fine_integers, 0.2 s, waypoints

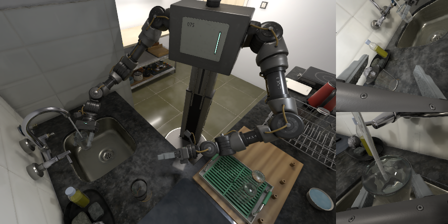R 692 -382 942, 85 37 -38, 40 -91 0, 60. L 580 35 999, 52 -83 -22, -54 -12 -83, 90. Base. Camera 876 198 1637, -63 -31 -72, -46 89 3
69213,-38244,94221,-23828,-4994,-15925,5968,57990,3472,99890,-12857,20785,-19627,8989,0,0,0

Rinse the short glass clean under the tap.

69175,-38231,94316,-23825,-4996,-15934,4986,57956,3489,99912,-12852,20781,-19632,8989,27,0,-7
